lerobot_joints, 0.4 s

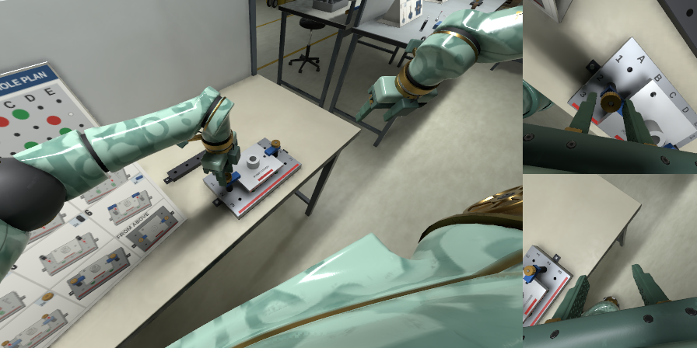R joints 18 121 -29 127 -109 53 44, 374 -479 1071, 37 -14 -92, -39 -92 -1, 64. L joints 86 -6 -93 70 -131 102 94, 458 -87 947, 1 1 -100, 76 -65 0, 39. Torso joints 364. Base. Camera 123 -33 1391, 53 -26 -80, -44 -90 0
{"right_j1.pos": 18.2, "right_j2.pos": 121.1, "right_j3.pos": -29.4, "right_j4.pos": 127.4, "right_j5.pos": -108.5, "right_j6.pos": 53.3, "right_j7.pos": 44.0, "right_grip.pos": 58, "left_j1.pos": 85.7, "left_j2.pos": -5.7, "left_j3.pos": -93.4, "left_j4.pos": 69.5, "left_j5.pos": -131.0, "left_j6.pos": 102.3, "left_j7.pos": 93.7, "left_grip.pos": 35, "t1.pos": 363.8, "forward.pos": 0.0, "left.pos": 0.0, "turn_left.pos": 0.0}

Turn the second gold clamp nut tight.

{"right_j1.pos": 18.2, "right_j2.pos": 121.1, "right_j3.pos": -29.5, "right_j4.pos": 127.5, "right_j5.pos": -108.5, "right_j6.pos": 53.3, "right_j7.pos": 44.0, "right_grip.pos": 58, "left_j1.pos": 81.7, "left_j2.pos": -5.6, "left_j3.pos": -87.9, "left_j4.pos": 69.9, "left_j5.pos": -139.7, "left_j6.pos": 108.0, "left_j7.pos": 139.9, "left_grip.pos": 0, "t1.pos": 363.8, "forward.pos": 0.0, "left.pos": 0.1, "turn_left.pos": 0.0}
